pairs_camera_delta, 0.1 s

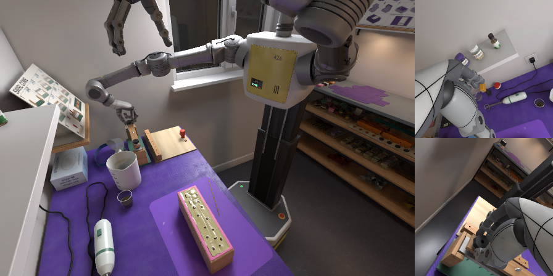R -435 -91 1074, 1 82 58, 89 -27 37, 19, tips 16 33 134, 26 69 135, 7 67 135, -11 43 66. L -148 -218 449, 1 82 58, 74 -39 54, 104, tips 9 10 133, 25 -112 135, 6 -113 135, -11 -113 131. Base. Camera 687, -1 -82 -58

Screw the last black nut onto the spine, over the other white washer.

R: position x=-1 y=+2 z=+1 rotation rx=+0.2 ry=+16.8 rz=+11.8 grip=-15 thumb thumb_x=+3 thumb_y=+28 thumb_z=-11 index index_x=-3 index_y=-16 index_z=-5 middle middle_x=-1 middle_y=-12 middle_z=-5 ring ring_x=+0 ring_y=+1 ring_z=-3 | L: position x=-1 y=+0 z=+1 | base forward=+0 left=+0 turn_left=+0.0
